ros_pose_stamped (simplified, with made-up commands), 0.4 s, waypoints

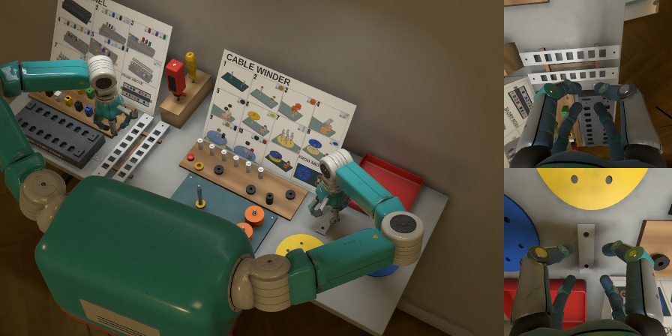R 451 -302 61, -1 0 -100, 79 61 -1, 55, tips 0 -34 123, 34 0 123, 0 34 123, -34 0 123. L 409 325 185, -1 0 -100, -84 -54 1, 28, tips 0 21 123, 21 0 123, 0 -21 123, -21 0 123. Base. Camera -544 -460 1675, 53 21 -82, 37 -93 1
right_pose: {position: {x: 0.4512, y: -0.3020, z: 0.0609}, orientation: {x: -0.440, y: -0.898, z: 0.003, w: 0.004}}
right_gripper: {position: 0.0548}
right_thumb: {thumb_x: 0.0000, thumb_y: -0.0342, thumb_z: 0.1233}
right_index: {index_x: 0.0339, index_y: 0.0000, index_z: 0.1229}
right_middle: {middle_x: 0.0000, middle_y: 0.0340, middle_z: 0.1233}
right_ring: {ring_x: -0.0342, ring_y: 0.0000, ring_z: 0.1231}
left_pose: {position: {x: 0.4094, y: 0.3254, z: 0.1849}, orientation: {x: 0.877, y: -0.480, z: -0.004, w: 0.002}}
left_gripper: {position: 0.0282}
left_thumb: {thumb_x: 0.0000, thumb_y: 0.0209, thumb_z: 0.1231}
left_index: {index_x: 0.0207, index_y: 0.0000, index_z: 0.1229}
left_middle: {middle_x: 0.0000, middle_y: -0.0207, middle_z: 0.1229}
left_ring: {ring_x: -0.0207, ring_y: 0.0000, ring_z: 0.1229}
base: {forward: 0.0000, left: 0.0000, turn_left: 0.000}

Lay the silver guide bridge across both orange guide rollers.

right_pose: {position: {x: 0.4530, y: -0.3057, z: 0.0579}, orientation: {x: -0.440, y: -0.898, z: 0.004, w: 0.003}}
right_gripper: {position: 0.0550}
right_thumb: {thumb_x: 0.0000, thumb_y: -0.0346, thumb_z: 0.1233}
right_index: {index_x: 0.0342, index_y: 0.0000, index_z: 0.1230}
right_middle: {middle_x: 0.0000, middle_y: 0.0338, middle_z: 0.1233}
right_ring: {ring_x: -0.0340, ring_y: 0.0000, ring_z: 0.1232}
left_pose: {position: {x: 0.4095, y: 0.3256, z: 0.1849}, orientation: {x: 0.878, y: -0.478, z: -0.002, w: 0.001}}
left_gripper: {position: 0.0274}
left_thumb: {thumb_x: 0.0000, thumb_y: 0.0202, thumb_z: 0.1233}
left_index: {index_x: 0.0210, index_y: 0.0000, index_z: 0.1230}
left_middle: {middle_x: 0.0000, middle_y: -0.0210, middle_z: 0.1230}
left_ring: {ring_x: -0.0210, ring_y: 0.0000, ring_z: 0.1230}
